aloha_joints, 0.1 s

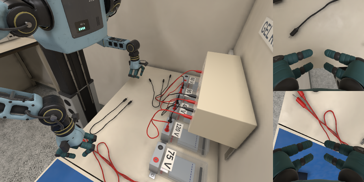R joints -20 94 -31 131 44 -47 28, 282 -342 87, 15 0 -99, 84 52 13, 24, tips 19 -20 109, 19 20 109, -19 20 109, -19 -20 109. L joints -47 4 2 137 4 -82 88, 224 246 57, 14 -1 -99, -6 -100 0, 24, tips 19 20 109, 19 -20 109, -19 -20 109, -19 20 109. Torso joints 884. Base. Camera 582 -470 580, -36 69 -63, 89 45 -2
[-0.820, 0.062, 0.033, 2.384, 0.076, -1.427, 1.533, 0.21, 0.019, 0.020, 0.109, 0.019, -0.020, 0.109, -0.019, -0.020, 0.109, -0.019, 0.020, 0.109, -0.349, 1.637, -0.534, 2.286, 0.774, -0.815, 0.495, 0.21, 0.019, -0.020, 0.109, 0.019, 0.020, 0.109, -0.019, 0.020, 0.109, -0.019, -0.020, 0.109, 0.884, 0.000, 0.000, 0.000]

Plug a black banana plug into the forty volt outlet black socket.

[-0.731, 0.149, 0.072, 2.357, 0.180, -1.499, 1.418, 0.21, 0.019, 0.020, 0.109, 0.019, -0.020, 0.109, -0.019, -0.021, 0.109, -0.019, 0.021, 0.109, -0.339, 1.723, -0.629, 2.305, 0.624, -0.645, 0.771, 0.21, 0.019, -0.020, 0.109, 0.019, 0.020, 0.109, -0.019, 0.021, 0.109, -0.019, -0.020, 0.109, 0.884, 0.000, 0.000, 0.000]
